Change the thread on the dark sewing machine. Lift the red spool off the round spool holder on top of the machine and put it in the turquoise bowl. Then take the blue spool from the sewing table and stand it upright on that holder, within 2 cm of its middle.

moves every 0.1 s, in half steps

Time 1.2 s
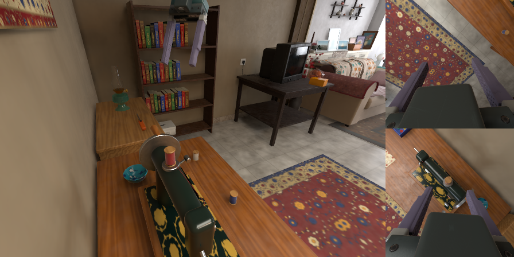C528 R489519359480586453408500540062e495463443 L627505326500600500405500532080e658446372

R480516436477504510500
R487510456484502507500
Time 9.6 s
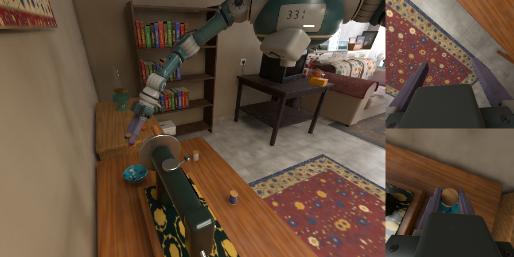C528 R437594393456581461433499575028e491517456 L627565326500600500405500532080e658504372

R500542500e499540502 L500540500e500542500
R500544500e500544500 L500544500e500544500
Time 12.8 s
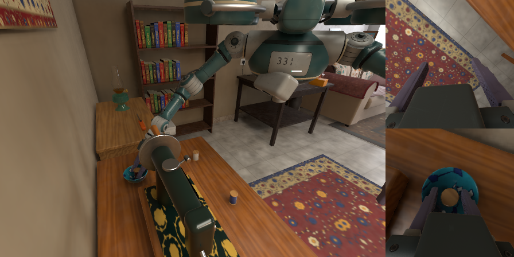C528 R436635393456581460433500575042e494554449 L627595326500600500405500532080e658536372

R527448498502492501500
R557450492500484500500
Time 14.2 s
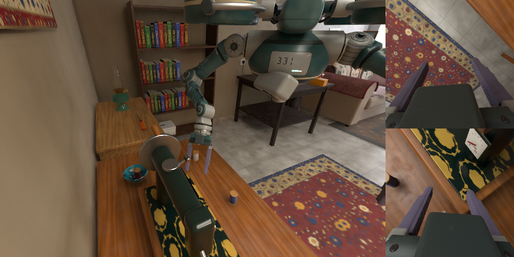C528 R504622382487583446403499523062e496555465 L627595326500600500405500532080e658536372

R604502476501472498500
R605504474503472499500
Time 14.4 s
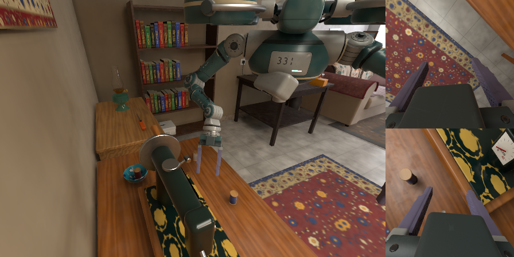C528 R512622381491583445401499515062e498558462 L627595326500600500405500532080e658536372

R597508471503474499500
R586512471501476498500
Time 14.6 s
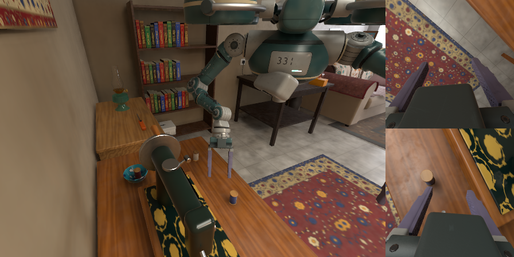C528 R525623377498584446400499503062e502562458 L627595326500600500405500532080e658536372

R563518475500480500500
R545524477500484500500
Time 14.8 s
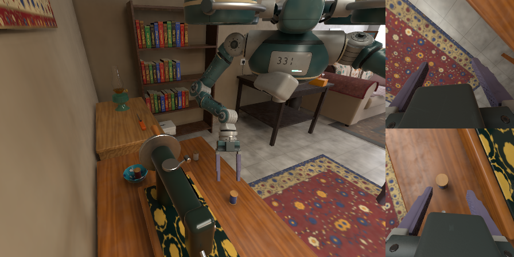C528 R532625374502584446400499495062e505565455 L627595326500600500405500532080e658536372

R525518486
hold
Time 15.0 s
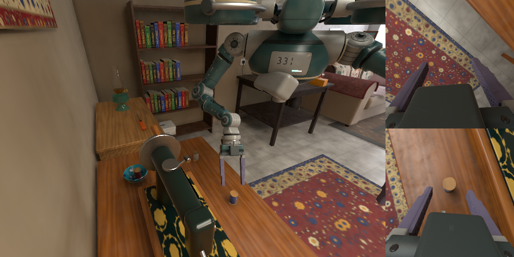C528 R536627372504584446400499492062e507566453 L627595326500600500405500532080e658536372

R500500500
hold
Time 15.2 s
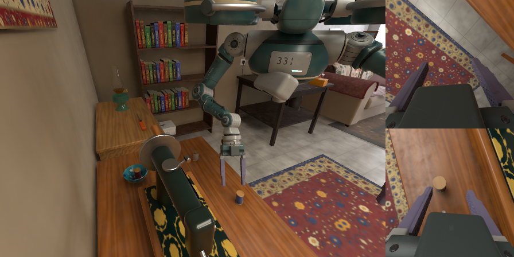C528 R536627372504584446400499492062e507566453 L627595326500600500405500532080e658536372

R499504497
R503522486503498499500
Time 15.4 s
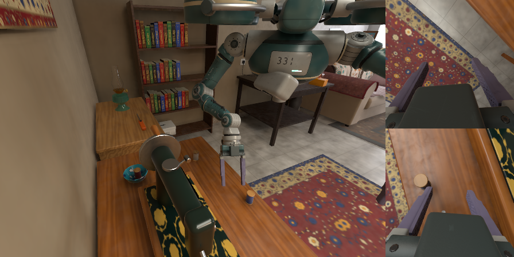C528 R536628372504584446400499492062e507566452 L627595326500600500405500532080e658536372

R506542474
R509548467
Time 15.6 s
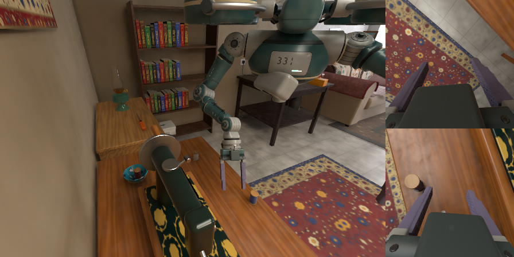C528 R536632369505585447400500491062e509567449 L627595326500600500405500532080e658536372

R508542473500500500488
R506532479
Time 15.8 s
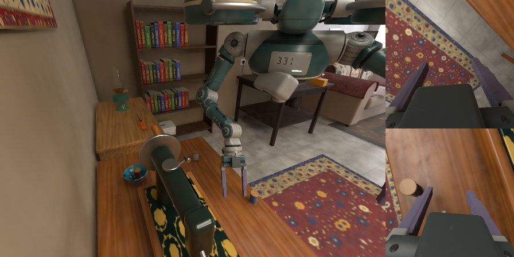C528 R537637366505585447400500491062e513568446 L627595326500600500405500532080e658536372

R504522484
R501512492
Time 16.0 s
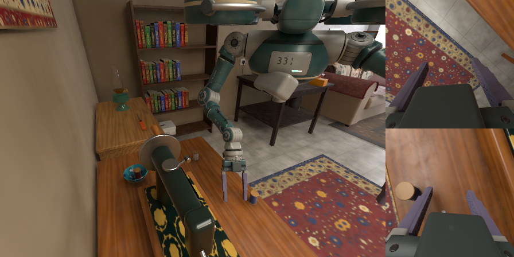C528 R537639364505585447400500491060e514569444 L627595326500600500405500532080e658536372

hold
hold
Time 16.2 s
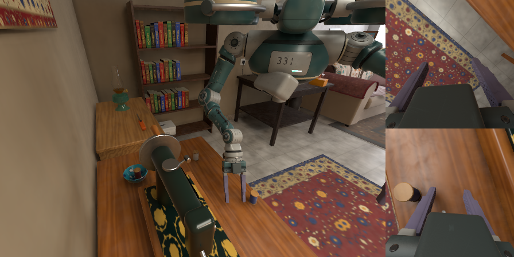C528 R537640364505585447400500491050e515569444 L627595326500600500405500532080e658536372

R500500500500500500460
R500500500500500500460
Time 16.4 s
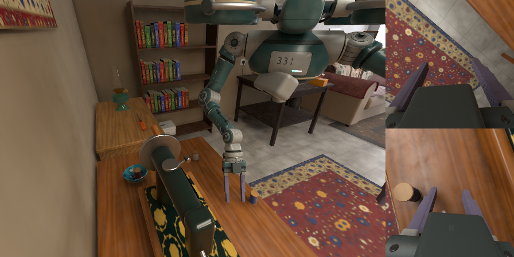C528 R537640364505585447400500491041e515569444 L627595326500600500405500532080e658536372

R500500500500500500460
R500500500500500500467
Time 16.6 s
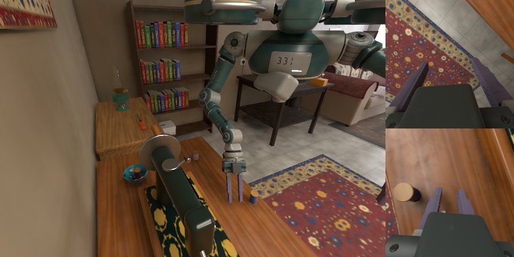C528 R537640364505585447400500491023e515569444 L627595326500600500405500532080e658536372

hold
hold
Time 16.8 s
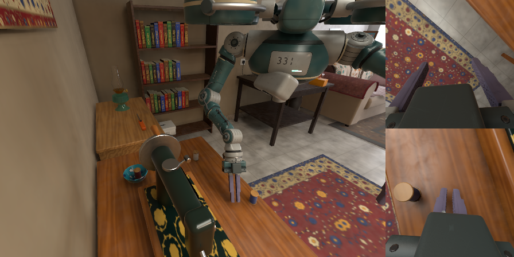C528 R537640364505585447400500491005e515569444 L627595326500600500405500532080e658536372

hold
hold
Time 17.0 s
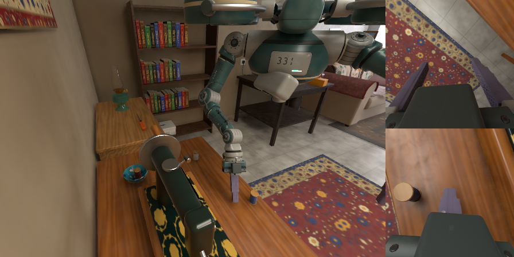C528 R537640364505585447400500491000e515569444 L627595326500600500405500532080e658536372

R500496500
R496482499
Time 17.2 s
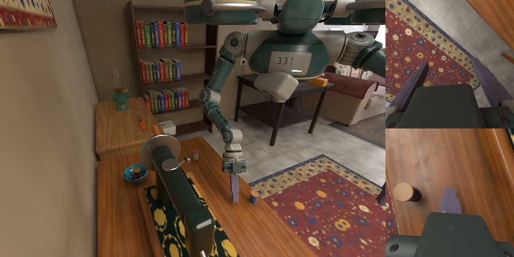C528 R537639364505585447400500491000e515569444 L627595326500600500405500532080e658536372

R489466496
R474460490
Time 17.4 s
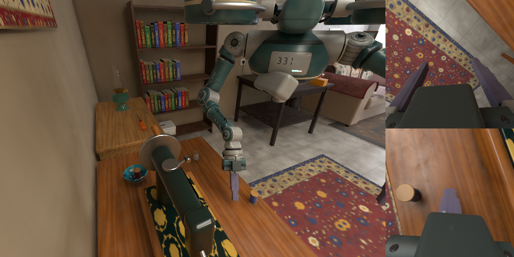C528 R537636364505585447400500491000e513568444 L627595326500600500405500532080e658536372

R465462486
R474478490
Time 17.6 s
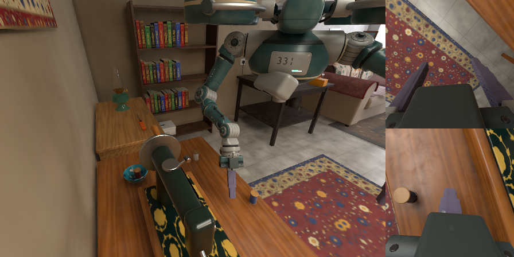C528 R533632362505585447400500491000e510566444 L627595326500600500405500532080e658536372

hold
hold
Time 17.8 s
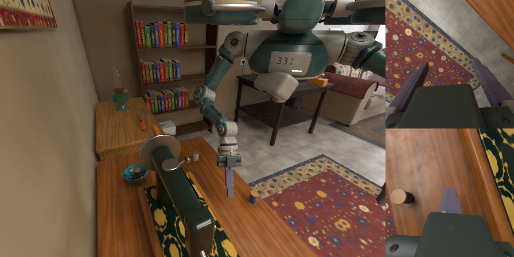C528 R531631362505585447400500491000e509566444 L627595326500600500405500532080e658536372

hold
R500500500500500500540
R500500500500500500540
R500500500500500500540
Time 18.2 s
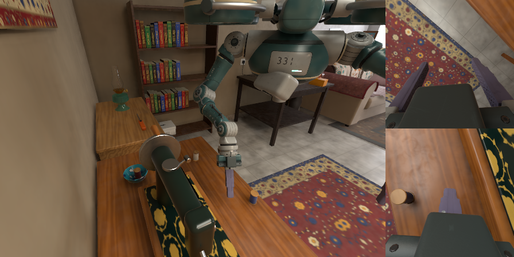C528 R532631362505585447400500491000e509566444 L627595326500600500405500532080e658536372

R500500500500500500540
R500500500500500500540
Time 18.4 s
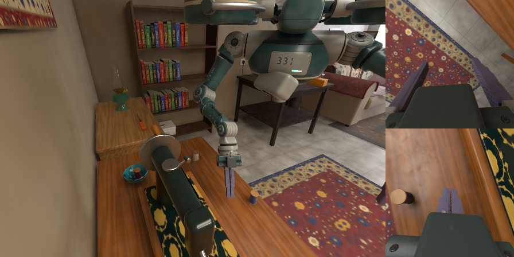C528 R532631362505585447400500491006e509566444 L627595326500600500405500532080e658536372

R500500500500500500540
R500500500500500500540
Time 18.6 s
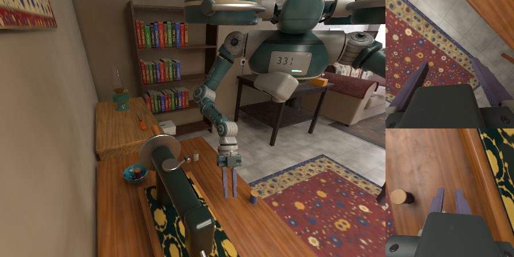C528 R532631362505585447400500491024e509566444 L627595326500600500405500532080e658536372

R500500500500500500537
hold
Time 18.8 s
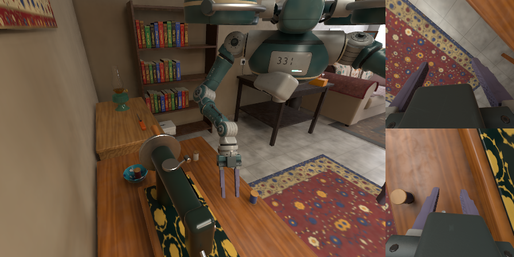C528 R532631362505585447400500491042e509566444 L627595326500600500405500532080e658536372

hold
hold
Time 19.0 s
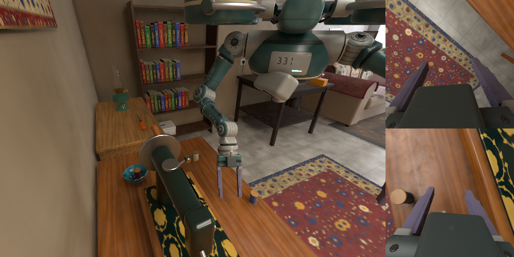C528 R532631362505585447400500491060e509566444 L627595326500600500405500532080e658536372

hold
hold
hold
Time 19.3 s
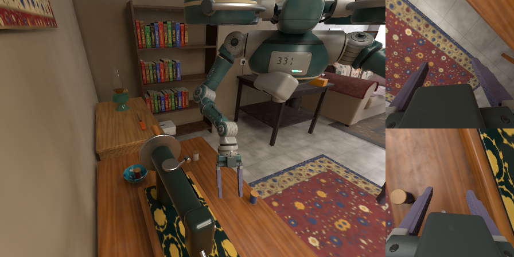C528 R532631362505585447400500491061e509566444 L627595326500600500405500532080e658536372

R530488516503494499500
R560478532506486500500
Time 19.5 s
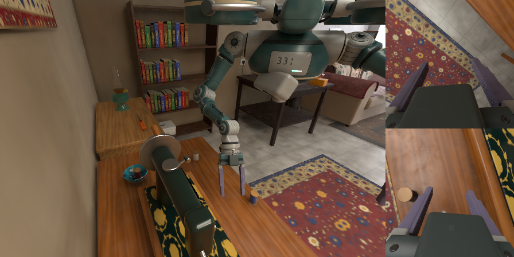C528 R536629364507585448401500488061e509566444 L627595326500600500405500532080e658536372

R576474541510482502500
R579476539512480502500e507504492
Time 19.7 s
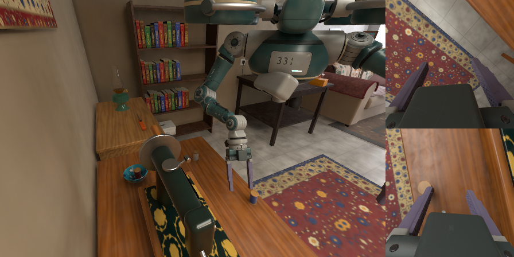C528 R544626368509587452402500481061e510566445 L627595326500600500405500532080e658536372

R571488532510482502500
R553504518508486501500
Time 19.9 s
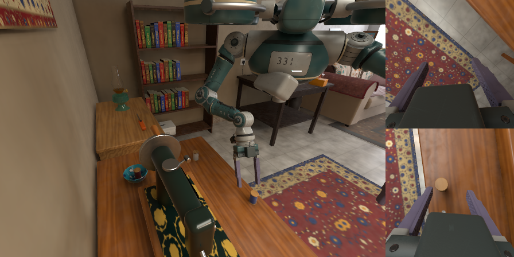C528 R551626371511589455403500475061e511567443 L627595326500600500405500532080e658536372

R533506509504490500500
hold
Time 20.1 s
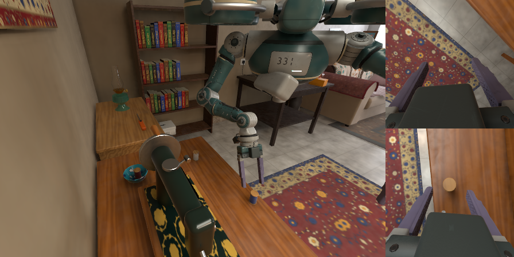C528 R554626372513589457404500472061e513568442 L627595326500600500405500532080e658536372

hold
hold
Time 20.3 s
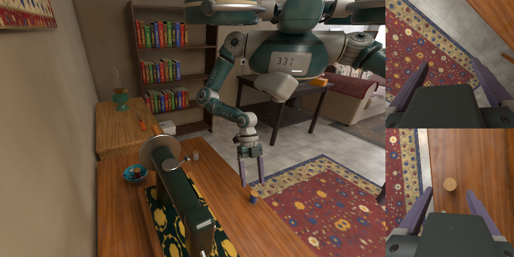C528 R554626372513589457404500472061e513568442 L627595326500600500405500532080e658536372

R502524488
R506548479
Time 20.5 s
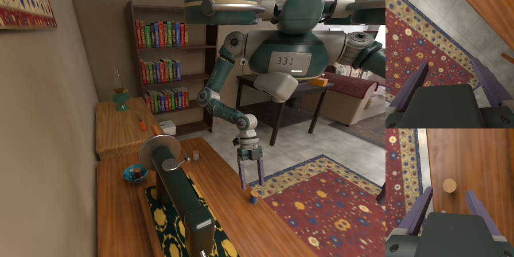C528 R554630370513589457404500472061e514568442 L627595326500600500405500532080e658536372

R508554475
R506548479502500501488
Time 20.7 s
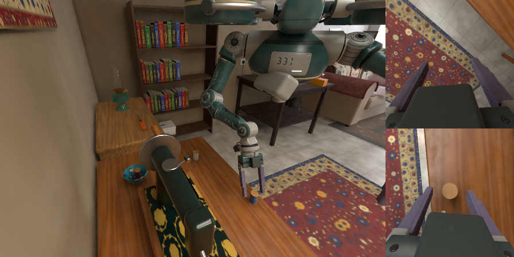C528 R555636368513589457404501472061e517569439 L627595326500600500405500532080e658536372

R505534483
R502524488
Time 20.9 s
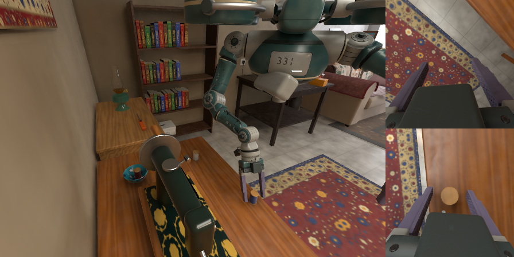C528 R555639366513590458404500472061e519569437 L627595326500600500405500532080e658536372

R502512494
R501504498
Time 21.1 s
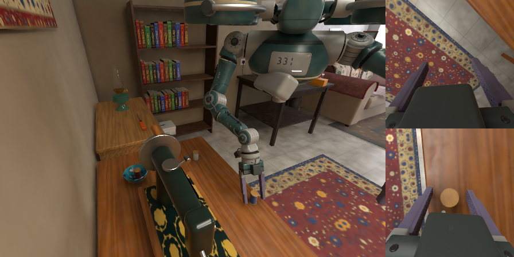C528 R555640366513590458404500472061e520569436 L627595326500600500405500532080e658536372

hold
hold
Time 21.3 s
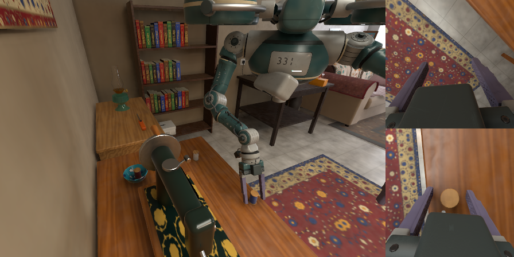C528 R555640366513590458404500472055e520569436 L627595326500600500405500532080e658536372

R500500500500500500460
R500500500500500500460
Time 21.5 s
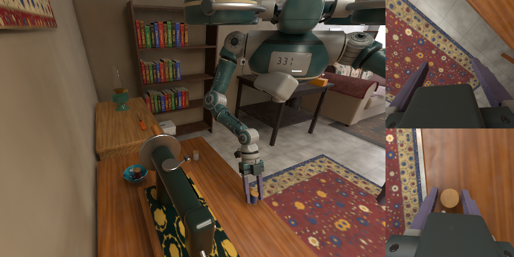C528 R555640366513590458404500472037e520569436 L627595326500600500405500532080e658536372

R500500500500500500460
R500500500500500500467
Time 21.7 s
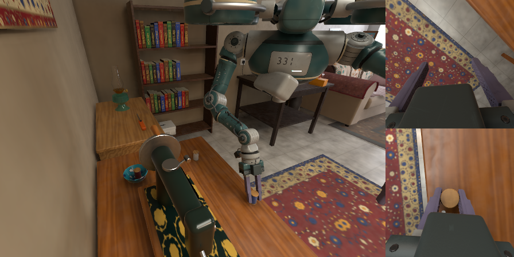C528 R555640366513590458404500472028e520569436 L627595326500600500405500532080e658536372

hold
R498496499
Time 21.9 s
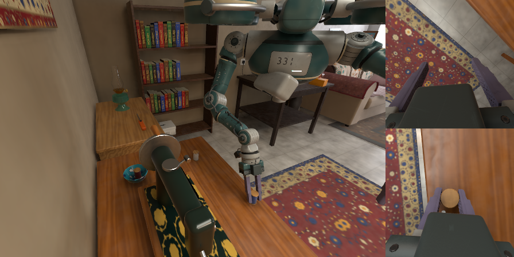C528 R555640366513590458404500472028e520569436 L627595326500600500405500532080e658536372

R494482498
R488466498
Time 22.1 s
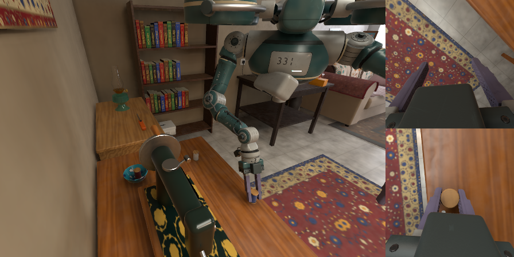C528 R555637365513590458404500472028e520569437 L627595326500600500405500532080e658536372

R475460492
R466464489
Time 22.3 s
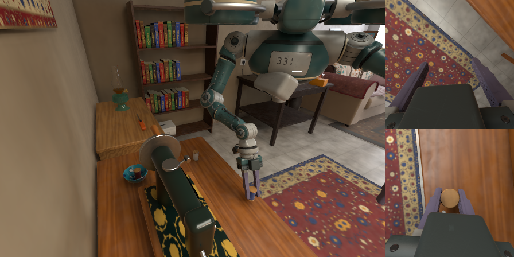C528 R552633364513590458404500472028e517568437 L627595326500600500405500532080e658536372

R475478492
R491492496
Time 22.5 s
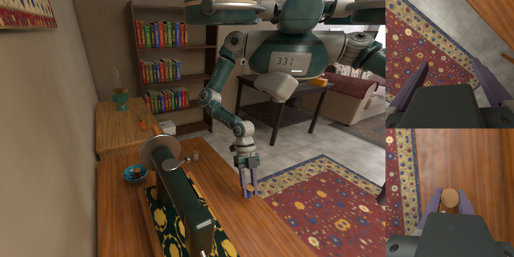C528 R549631364513590458404500472028e515567436 L627595326500600500405500532080e658536372

hold
hold
